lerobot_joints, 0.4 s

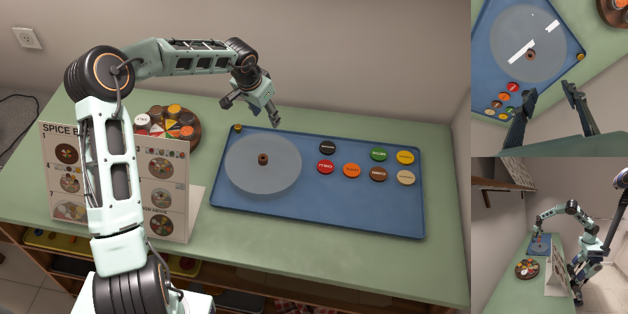R joints -27 49 -52 91 46 42 -8, 646 -114 178, 28 -17 -95, 51 86 0, 60. Torso joints 395. Base. Camera -165 -257 1043, 59 18 -79, 22 -97 -6
{"j1.pos": -26.8, "j2.pos": 49.3, "j3.pos": -51.8, "j4.pos": 91.0, "j5.pos": 45.6, "j6.pos": 42.4, "j7.pos": -8.0, "grip.pos": 44, "t1.pos": 394.9, "forward.pos": 0.0, "left.pos": 0.0, "turn_left.pos": 0.0}

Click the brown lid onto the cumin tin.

{"j1.pos": -13.8, "j2.pos": 50.7, "j3.pos": -48.7, "j4.pos": 88.1, "j5.pos": 48.4, "j6.pos": 41.9, "j7.pos": -18.4, "grip.pos": 44, "t1.pos": 394.6, "forward.pos": 0.0, "left.pos": 0.2, "turn_left.pos": 0.0}
